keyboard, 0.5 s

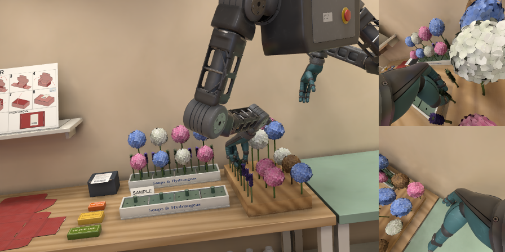R 487 277 1638, -19 84 -52, -20 48 85, 96, tips 15 -12 123, 21 106 124, 4 106 125, -13 107 122. L 143 479 1413, 0 100 0, 73 0 -69, 10, tips 14 -28 125, 24 -53 126, 7 -53 126, -10 -40 66. Base. Camera 617, -2 21 98, 99 11 0

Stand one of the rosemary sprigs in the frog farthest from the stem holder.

L> r21 x10 thumb 1 -4 -1 index 0 2 0 middle 0 -4 -1 ring 0 -1 -3
